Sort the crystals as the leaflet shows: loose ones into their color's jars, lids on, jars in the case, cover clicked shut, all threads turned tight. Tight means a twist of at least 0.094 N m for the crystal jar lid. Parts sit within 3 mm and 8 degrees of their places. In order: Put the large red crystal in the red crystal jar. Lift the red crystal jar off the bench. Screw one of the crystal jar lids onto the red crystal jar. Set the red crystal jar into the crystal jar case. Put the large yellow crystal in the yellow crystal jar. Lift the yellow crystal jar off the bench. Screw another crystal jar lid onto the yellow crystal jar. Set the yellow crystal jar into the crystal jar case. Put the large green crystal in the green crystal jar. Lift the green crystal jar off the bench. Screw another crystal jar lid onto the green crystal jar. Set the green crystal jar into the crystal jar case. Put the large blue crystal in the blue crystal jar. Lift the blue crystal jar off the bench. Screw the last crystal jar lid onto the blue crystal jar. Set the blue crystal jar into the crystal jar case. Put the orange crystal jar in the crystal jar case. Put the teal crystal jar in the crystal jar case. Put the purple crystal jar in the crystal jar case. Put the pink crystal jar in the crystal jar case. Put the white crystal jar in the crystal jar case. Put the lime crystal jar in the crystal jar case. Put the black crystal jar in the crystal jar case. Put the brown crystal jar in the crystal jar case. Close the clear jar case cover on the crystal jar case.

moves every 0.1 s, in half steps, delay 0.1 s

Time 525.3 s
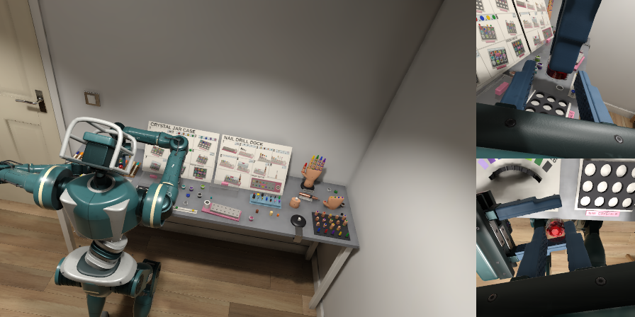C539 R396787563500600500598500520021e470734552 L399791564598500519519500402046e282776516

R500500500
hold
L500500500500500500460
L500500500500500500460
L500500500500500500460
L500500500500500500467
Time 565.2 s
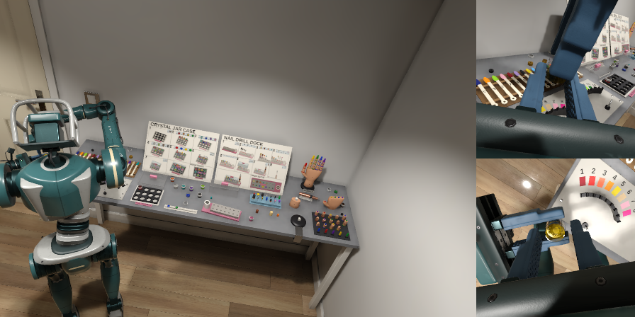C539 R302786566492599509575500566035e375725591 L304791568575500566566500425022e227777468

R546488554503514502500
R560508570503518502500
R563528574503518502500
R563538577505518503500e576516521
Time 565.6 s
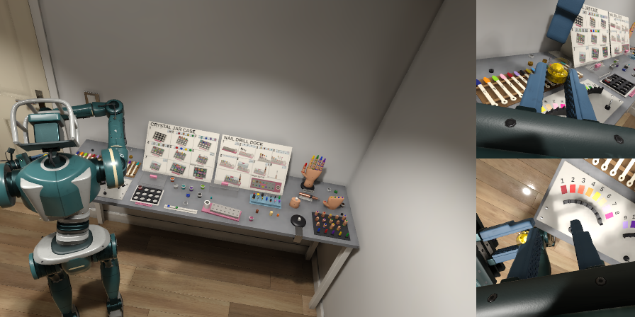C539 R311784576491599511581500559035e386725595 L304791568575500566566500425022e227777468

R562540578505518503500e577516517
R563538577505518503500
R563538577504518500500
R563538577504518500500
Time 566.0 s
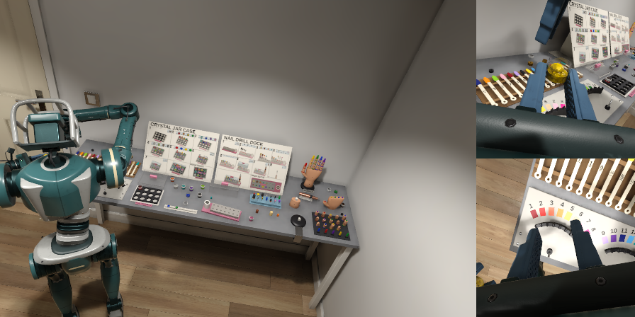C539 R325792593491598516588501548035e403729599 L304791568575500566566500425022e227777468

R563538577506516501500
R566540576506516501500
R564540575505518503500
R564540575504518500500e551518494
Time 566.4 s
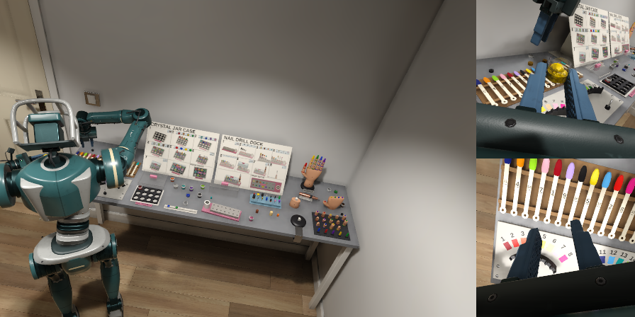C539 R340802612492597521594500534035e421737600 L304791568575500566566500425022e227777468

R563538577504518500500
R565538578506518501500
R564540575506518501500
R564538575506518501500
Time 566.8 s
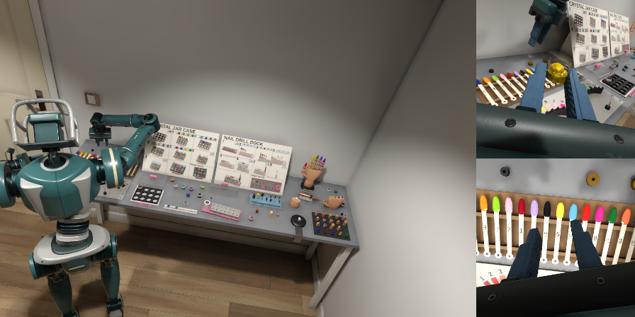C539 R352809627494597525597500523035e428741599 L304791568575500566566500425022e227777468

R564536575504518500500
R564538575506518499500
R564542575507518500500
R562544571507518500500e508516498
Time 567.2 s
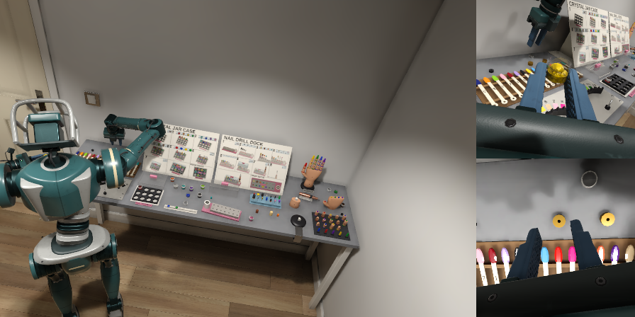C539 R366818643497596529600500509035e434746597 L304791568575500566566500425022e227777468

R556548562506516501500
R535544543504514500500
R520538522503512499500
R505520508503506499500
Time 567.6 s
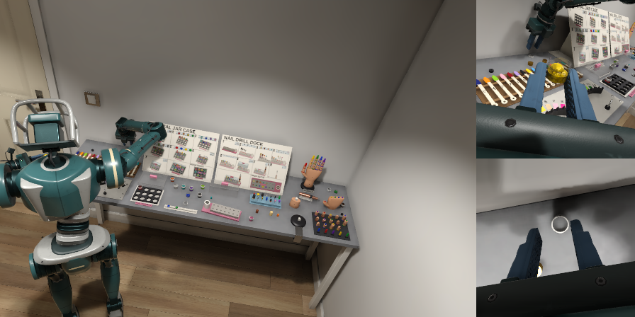C539 R378828656501595533600500497035e435751597 L304791568575500566566500425022e227777468

hold
hold
hold
R499516502
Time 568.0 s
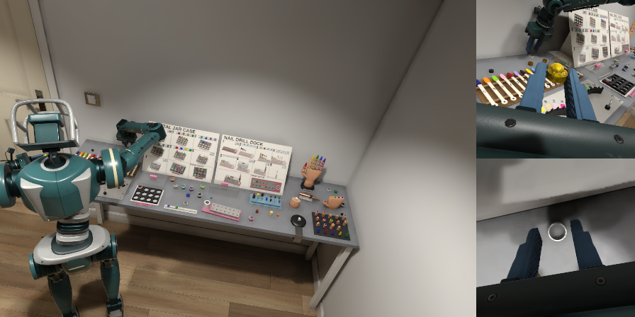C539 R379831657502594534600500494035e434752598 L304791568575500566566500425022e227777468

R498530503
R499532502
R500524500
R501514498
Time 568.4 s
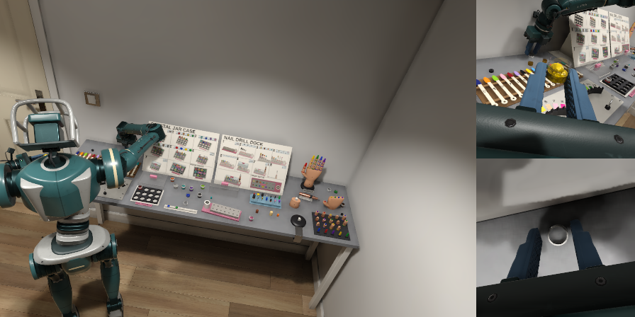C539 R378836658502594534600500494035e433754599 L304791568575500566566500425022e227777468

R500506500
hold
hold
R500500500500500500465
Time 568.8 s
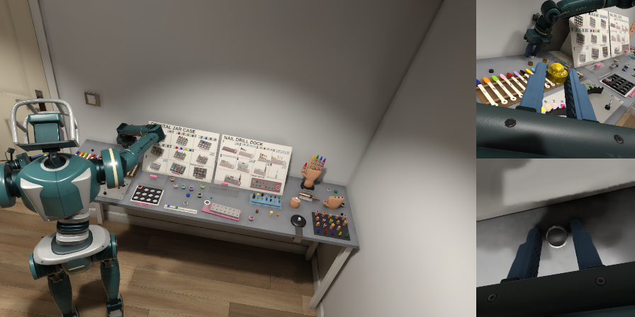C539 R378838658502594534600500494035e433755599 L304791568575500566566500425022e227777468

hold
hold
hold
hold
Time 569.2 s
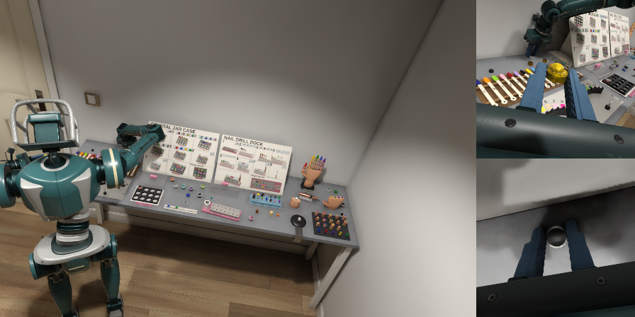C539 R378838658502594534600500494025e433755599 L304791568575500566566500425022e227777468

hold
R500482500
R498462499
R488446488499492502500
R477444472499482502500
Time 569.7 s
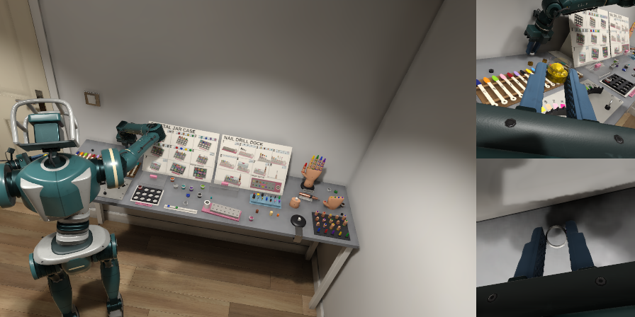C539 R378832657501594534600500495025e433753598 L304791568575500566566500425022e227777468

R461448453499478502500
R444452435498476503500
R435456427498476503500e499472497
R432458423499476502500
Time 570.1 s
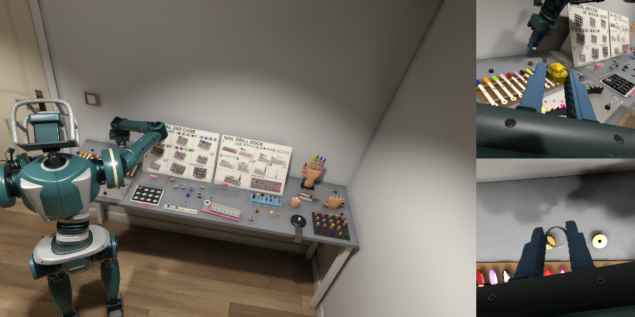C539 R366819644493594533599503514025e437747596 L304791568575500566566500425022e227777468

R432460423499478502500
R434460424498478503500
R435460422498476503500
R435458422500478504500
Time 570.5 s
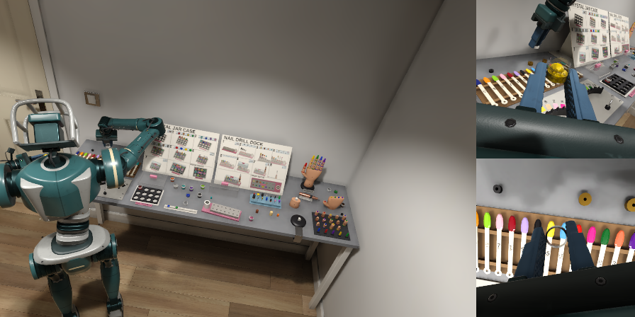C539 R354811629486594531596504529025e434743597 L304791568575500566566500425022e227777468

R434458424500478504500
R432458423500476504500e458470507
R432460423500476504500
R432458423499476502500
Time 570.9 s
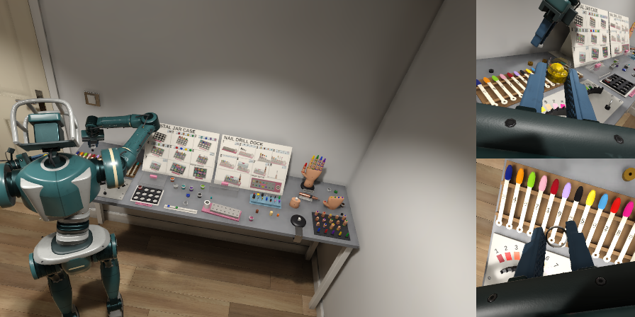C539 R339802612478594528589507545025e427738599 L304791568575500566566500425022e227777468

R434458424499478502500
R434458424500478504500
R433458421500476504500e443468498
R435460422500476504500
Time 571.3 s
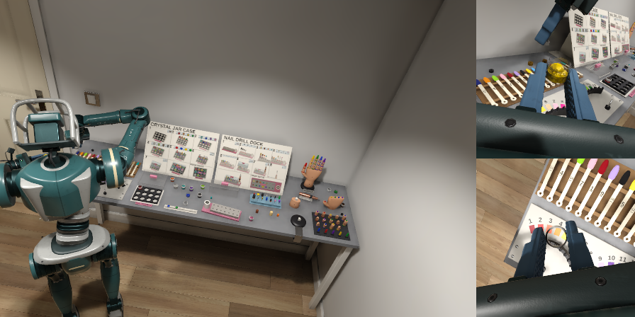C539 R325793595472593523579509560025e414732600 L304791568575500566566500425022e227777468

R432458423501478506500
R432458423501478506500
R433466421500476504500
R436478425501476503500
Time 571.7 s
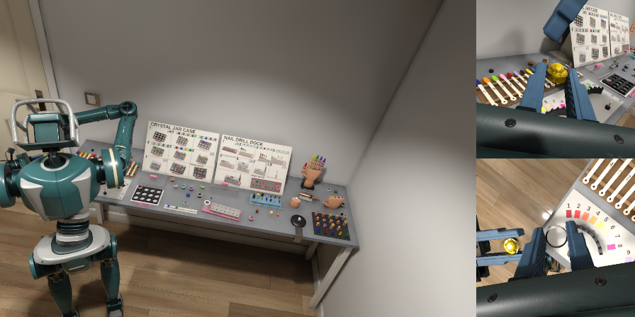C539 R310784577465592519567511573025e400726598 L304791568575500566566500425022e227777468

R449492442501482503500
R466502460500486504500e466496491
R484506481
R496502495500496500500
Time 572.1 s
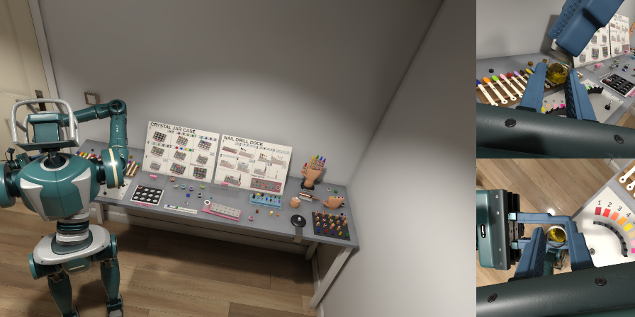C539 R301783566461591514557512581025e387724595 L304791568575500566566500425022e227777468

R500500500500498500500
hold
R502502501
R505510503
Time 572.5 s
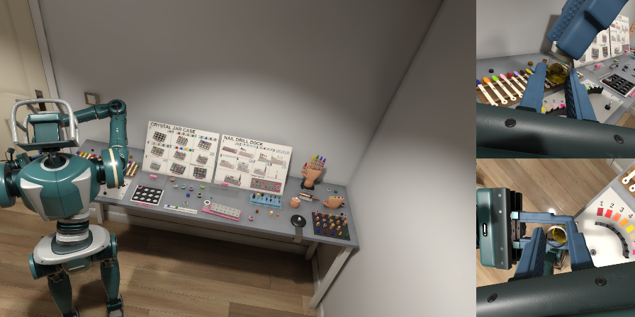C539 R301783566461591514556512582025e387724595 L304791568575500566566500425022e227777468

R506518506
R501514503501500498500
R494508499503502495500
R494504499506502490500
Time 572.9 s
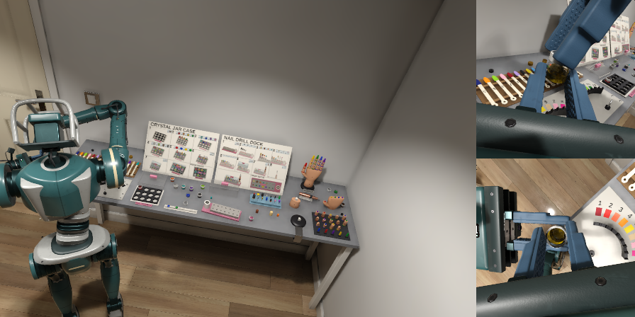C539 R301785566462591514557511582025e387725596 L304791568575500566566500425022e227777468

R498504499507500485500
R500504500506498487500
R502506501505500491500
R502504501503500495500
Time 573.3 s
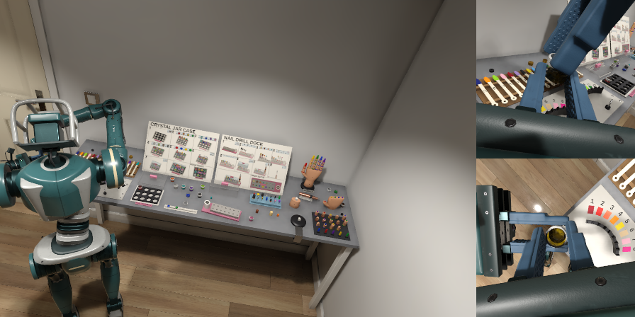C539 R301786566471594519557502582025e382724593 L304791568575500566566500425022e227777468

hold
hold
hold
R500502500500500500510
hold
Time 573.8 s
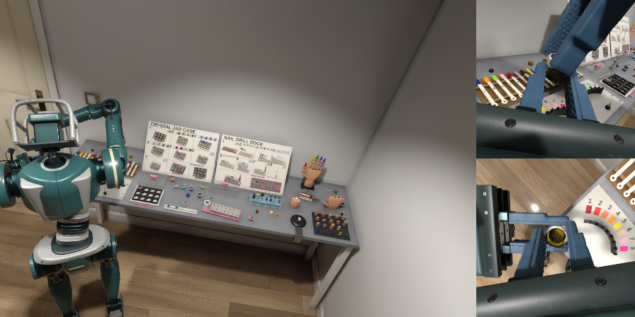C539 R301786566472594519557500582025e381723593 L304791569575500566566500425022e227777468

hold
hold
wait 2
R503502499493500489500
R504502498485500479500
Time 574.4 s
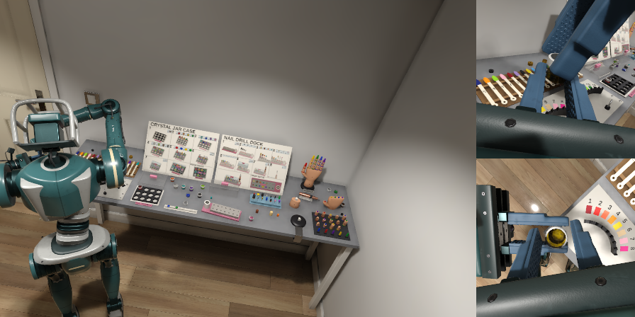C539 R301787566472594519557500582035e381723593 L304791568575500566566500425022e227777468

R505500496482500475500
R508498495482500475500
R505498496482500475500
R501500498483500478500
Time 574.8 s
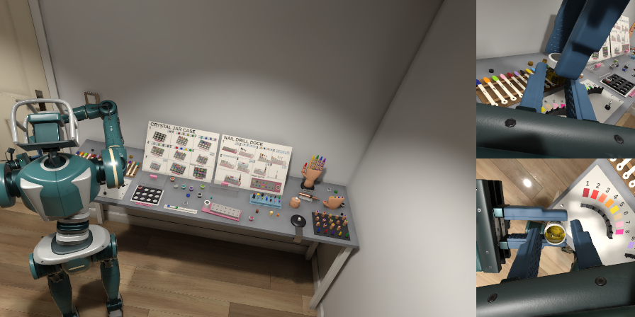C539 R302787566489599508557500582035e377726592 L304791568575500566566500425022e227777468

R500500500490500486500
R501500498496500495500
L500500500
hold
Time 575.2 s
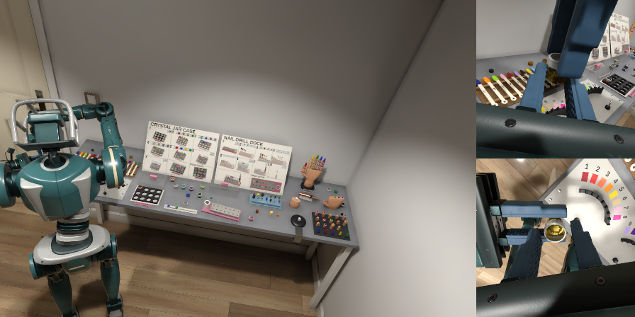C539 R302787565500600499557501582035e373728592 L304791568575500566566500425022e227777468

R499500502
hold
R499500502500480500500
R500500500500444500500
R502500501500432500500e498510503
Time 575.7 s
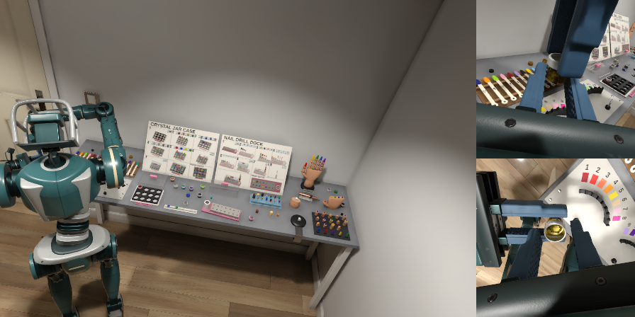C539 R302787566500600499552501585035e373728592 L304791568575500566566500425022e227777468

R502500501500450500500
R500500500500472500500
hold
hold
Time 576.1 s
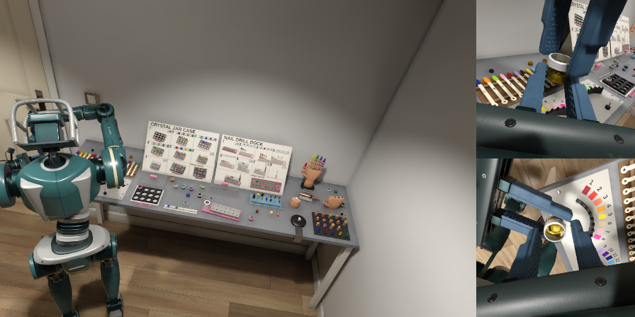C539 R302787566500600499516501599035e373730592 L304791568575500566566500425022e227777468

hold
R500500500500490500500
R500500500500480500500
R500500500500484500500
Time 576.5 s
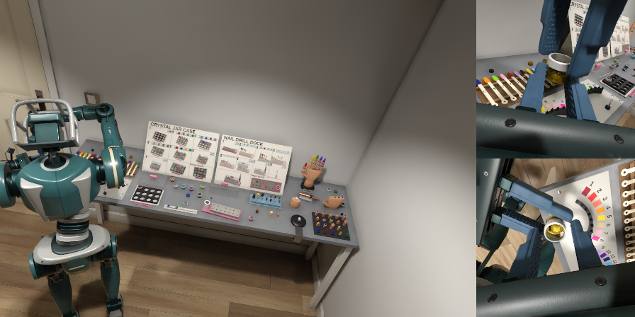C539 R302787566500600499513501599035e373731593 L304791568575500566566500425022e227777468

hold
hold
R500500500500500500465
hold
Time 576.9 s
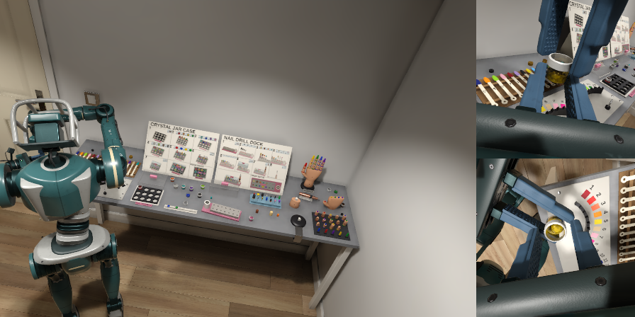C539 R302787566500600499506501600035e373731593 L304791568575500566566500425022e227777468

hold
hold
hold
hold
R500502500500516500500
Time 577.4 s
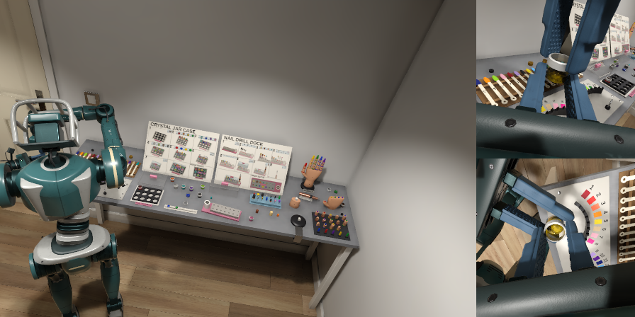C539 R302787566500600499506501600024e373731593 L304791568575500566566500425022e227777468

R500502500500536500500
R500502500500568500500
R502500501501596498500e502474489
R502500501501606498500
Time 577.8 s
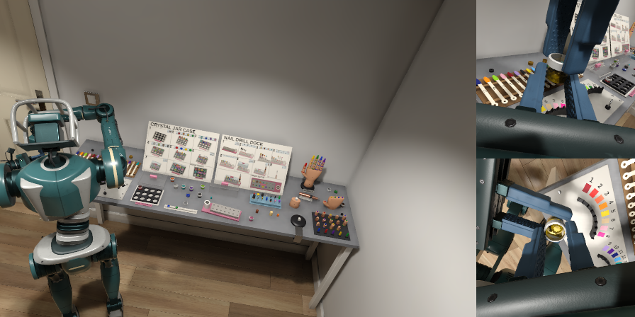C539 R302787566500600499534501594024e373730592 L304791569575500566566500425022e227777468

R500500500502610501500
R500500500502608501500
R502500501500610500500e501470487
R502500501500610500500
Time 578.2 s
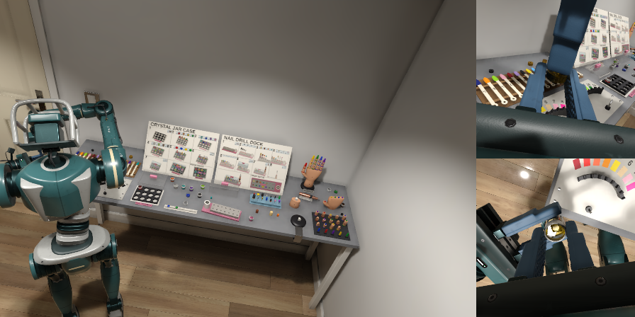C539 R302787565500600500592501540024e373725590 L304791569575500566566500425022e227777468

R502500501501610498500
R502502501501610498500
R501500503500610500500e501468479
R502500501500610500500
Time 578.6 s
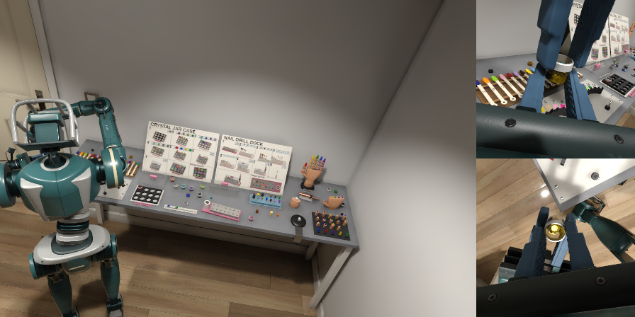C539 R302787565500600499591500458024e373719587 L304791569575500566566500425022e227777468

R502500501501610498500
R502500501501608498500
R502500501500606500500e498466473
R502500501500584500500
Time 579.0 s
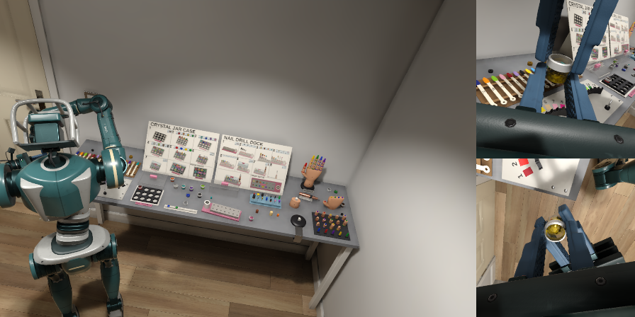C539 R302787565500600499531499405024e373712582 L304791569576500566566500424022e227777468

R502500501501556498500
R502500501501528498500
hold
hold
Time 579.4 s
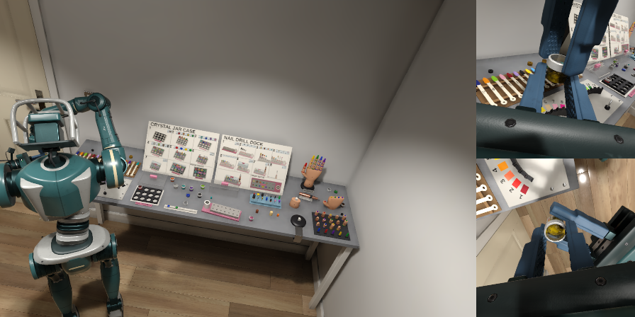C539 R302787566500600499485499401024e373708578 L304791569576500566566500424022e227777468

R503500499501500498510
R503500499501500498509
R500500500500498500500
hold
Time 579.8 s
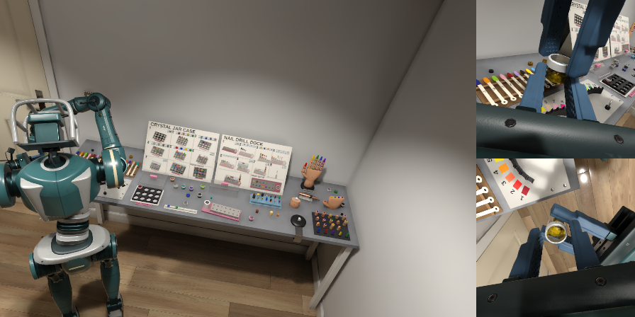C539 R302787566500600500485500401033e373708578 L304791568575500566566500425022e227777468

hold
hold
R501500498500454500500
R501500498500408500500
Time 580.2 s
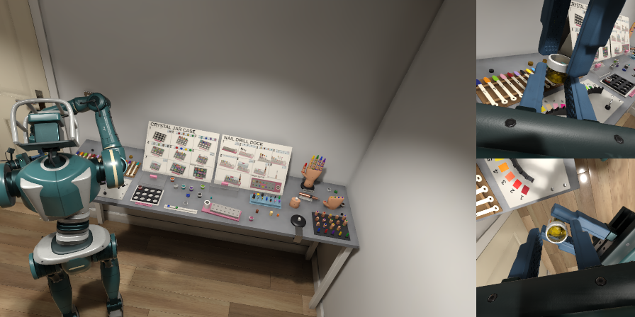C539 R302787566500600500490500401033e373708578 L304791568575500566566500425022e227777468

R502500501501392498500e503530525
R500500500501390498500
R500500500500390500500
R500502500500390500500e502528520
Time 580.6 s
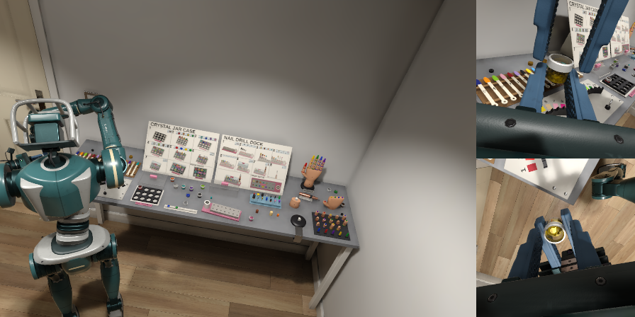C539 R302787565500600500565500424033e373714584 L304791568575500566566500425022e227777468

R500502500500390500500
R500500500501390498500
R500500500501392498500e499526513
R500500500498390499500
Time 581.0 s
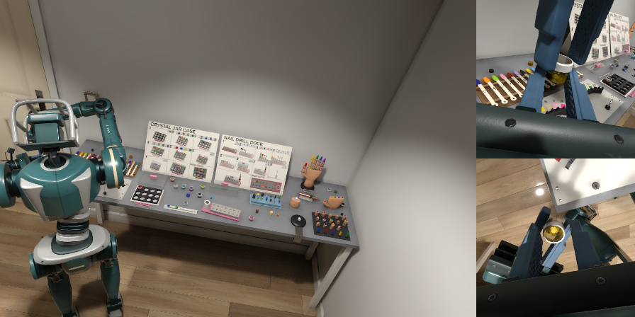C539 R302787566500600500600500498033e373721588 L304791568575500566566500425022e227777468

R500500500498390499500
R500500500500392500500e498522511
R500502500500390500500
R500500500500394500500
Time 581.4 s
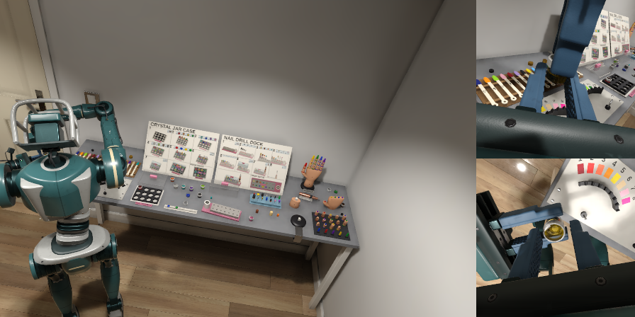C539 R302787566500600500570501572033e373727591 L304791568575500566566500425022e227777468

R500502500500412500500
R500500500501438498500
R500500500501466498500e498500499
hold
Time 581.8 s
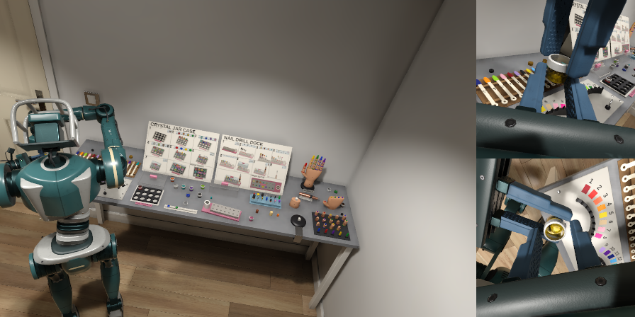C539 R302787566500600500518500598033e373731593 L304791568575500566566500425022e227777468

hold
R500500500500500500500
hold
R500500500500500500467
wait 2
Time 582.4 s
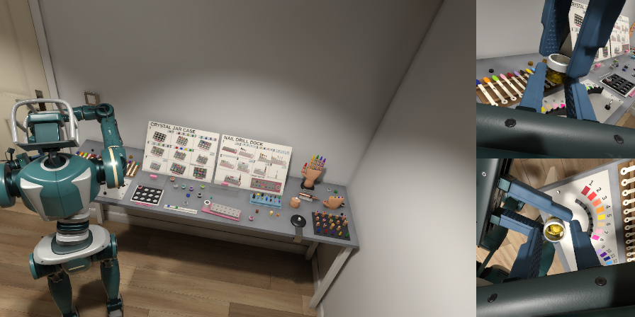C539 R302787566500600500516500599028e373731592 L304791568575500566566500425022e227777468

R500500500
hold
hold
R500500500500544500500
R500500500500586500500
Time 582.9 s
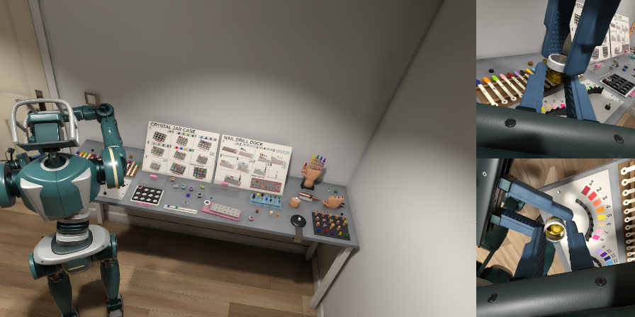C539 R302787566500600500521500598025e373731592 L304791569575500566566500425022e227777468

R500498500502600501500
R500500500502600501500e504474490
R499500502500602500500
R501500503500602500500
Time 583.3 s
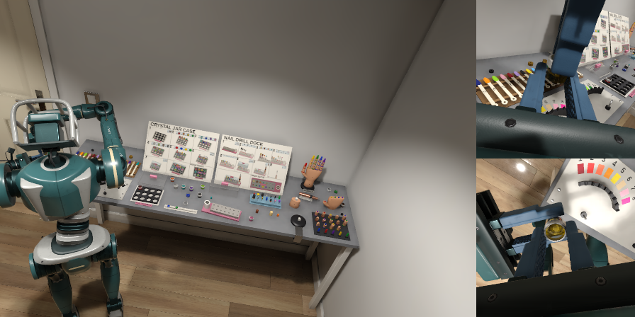C539 R302787565500600499587500549024e373725590 L304791569575500566566500425022e227777468

R501498503502602501500e503472488
R502498501502602501500
R502498501500602500500
R501500503500602500500e500470481
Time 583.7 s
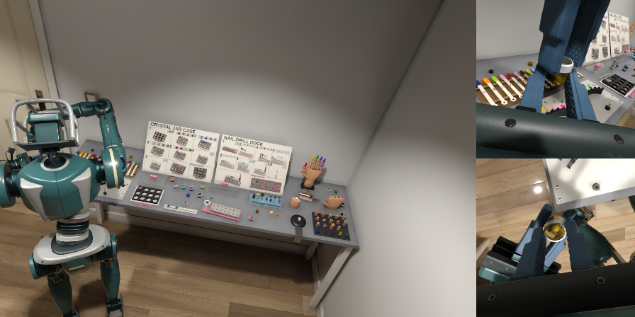C539 R302787565500600499599500484024e373721589 L304791569575500566566500425022e227777468

R501498503501602498500
R502498501501602498500
R502498501502602501500
R503498502503602499500e499466476
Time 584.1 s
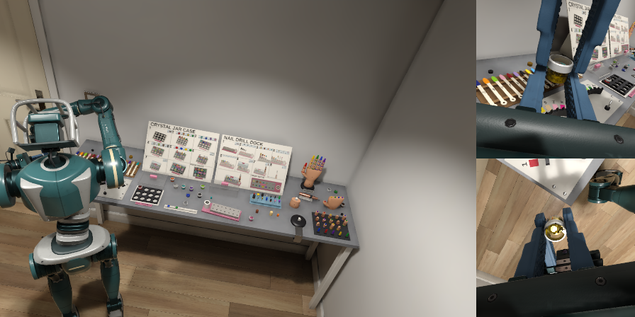C539 R302787565500600499559499419024e373716585 L304791569576500566566500424022e227777468

R502498501501600498500
R502498501500598500500
R502498501500576500500
R502498501501548498500
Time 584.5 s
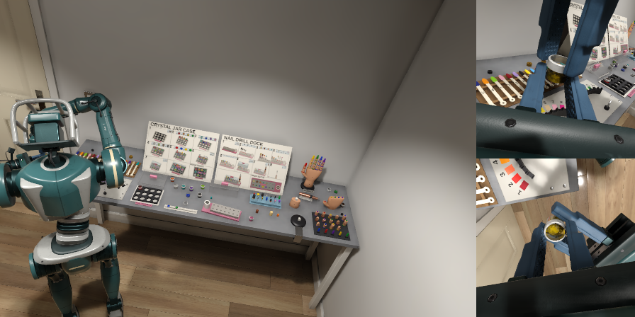C539 R302787565499600499491499400024e373710580 L305791568576499565565500424022e227777468

R502498501501524498500e497488486
R500498500500510500500
hold
hold
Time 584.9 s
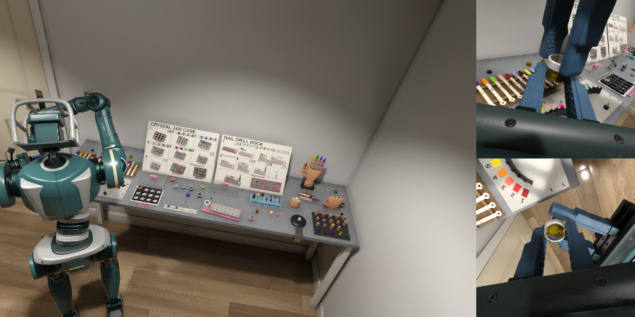C539 R302787566500600499476499403025e373707578 L304791568576499565565500424022e227777468

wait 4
B499499499
B498496497
R503496499 B496492493
B495489489
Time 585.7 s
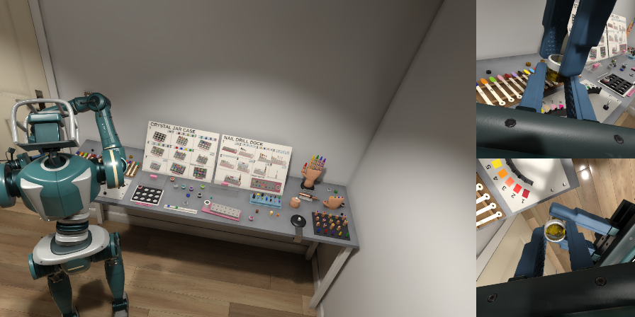C539 R303787566500600500475499403025e374707578 L305791568576499564564500424022e228777469

B493485486
B491482483
B489478480
B487475476
